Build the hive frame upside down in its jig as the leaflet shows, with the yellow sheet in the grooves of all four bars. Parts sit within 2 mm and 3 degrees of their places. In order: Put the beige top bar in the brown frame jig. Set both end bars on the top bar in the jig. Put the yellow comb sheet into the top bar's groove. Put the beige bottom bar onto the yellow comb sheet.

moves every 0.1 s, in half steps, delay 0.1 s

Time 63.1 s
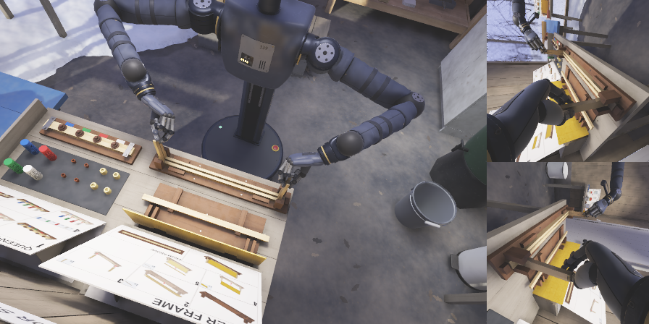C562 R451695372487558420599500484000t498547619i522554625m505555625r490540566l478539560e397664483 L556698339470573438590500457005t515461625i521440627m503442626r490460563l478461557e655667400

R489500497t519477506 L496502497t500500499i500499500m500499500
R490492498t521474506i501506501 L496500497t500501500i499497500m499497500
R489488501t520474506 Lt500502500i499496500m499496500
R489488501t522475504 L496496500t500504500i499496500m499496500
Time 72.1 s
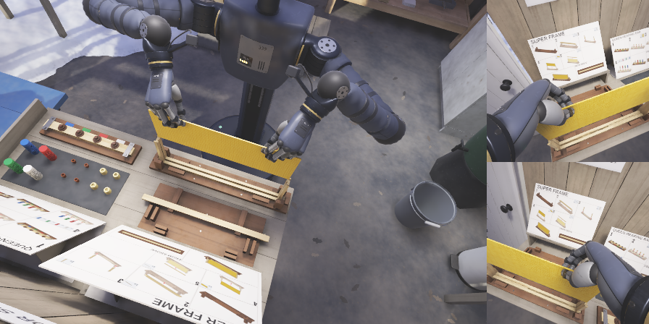C562 R474655364540589476470488405000t517544623i522556624m505556622r490540566l478539560e406640453 L532656345453588504530511595000t516457623i520444624m505445622r490460566l479461559e629663372

R497532499 L499532498
R499528498 L499528498
R500516500 L500516500
hold
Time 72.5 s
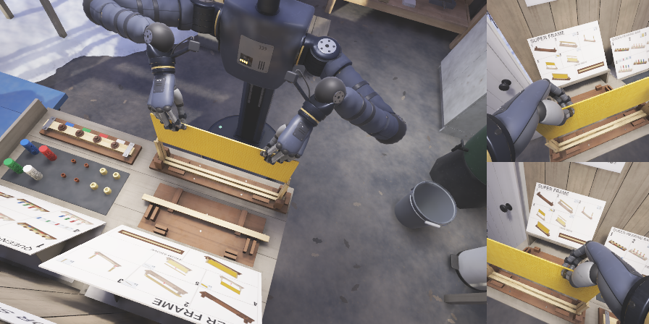C562 R474661364539589476470487405000t517544623i522556624m505556622r490540566l478539560e405642453 L532662345453588503530512595000t516457623i520444624m505445622r490460566l479461559e631665374

hold
hold
R497524499 L499524498
R497550499 L500550500498498501500
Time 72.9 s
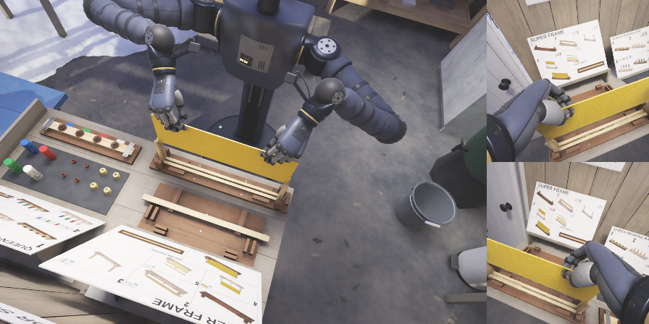C562 R474662364539589476470487405000t517544623i522556624m505556622r490540566l478539560e405643453 L532662345453588503530512595000t516457623i520444624m505445622r490460566l479461559e631666374

R500576500 L500576500
R500588500 L500586500
R500592500e490538507 L500592500
R500586500498500501500 L500586500
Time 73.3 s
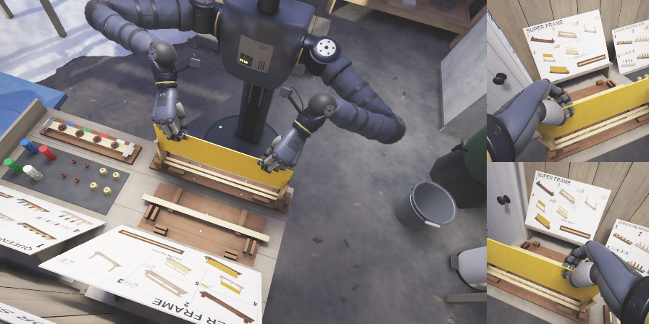C562 R474678364539589476470487405000t517544623i522556624m505556622r490540566l478539560e403651454 L532678345453588502530513595000t516457623i520444624m505445622r490460566l479461559e636673379

R498568501 L500568500
R500548500 L500548500
R500534500 L500534500e506506508
R500526500 L500526500e505504506
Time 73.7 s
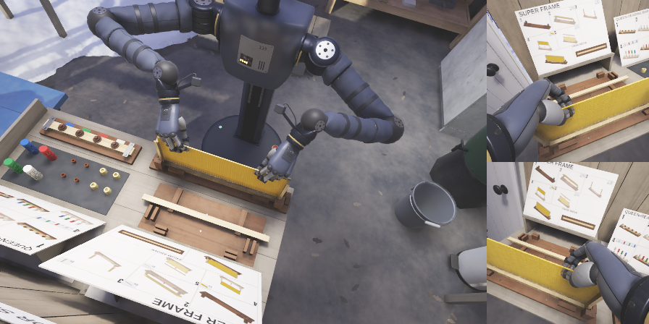C562 R474692364539589475471486405000t517544623i522556624m505556622r490540566l478539560e403657454 L532692345453588502530513595000t516457623i520444624m505445622r490460566l479461559e639677382

R501514502 L501516502e502502504
hold
R500502500
hold
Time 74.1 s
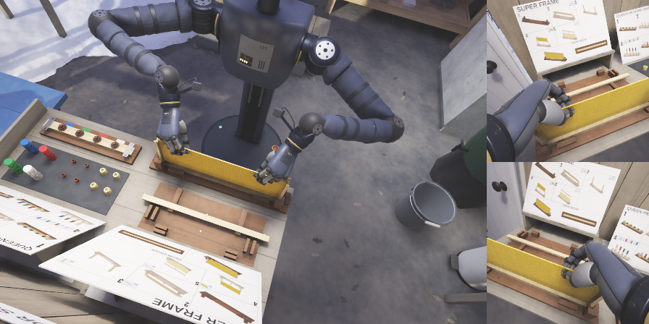C562 R474694364539589475471486405000t517544623i522556624m505556622r490540566l478539560e402658454 L532694345453588502529513595000t516457623i520444624m505445622r490460566l479461559e639677382

Rt498503499i499492497m500494498 Lt499497499i500508497m500506498
Rt499501499i500497499m500498499 Lt500499499i500503499m500502499
R500500500t500500499i500501500m500501500 L499500498t500501500i500499500m500499500
Rt500500499i500503500m500503500 Lt500500499i500497500m500497500
Rt500499500i500504500m500504500 Lt500501499i499496500m500496500
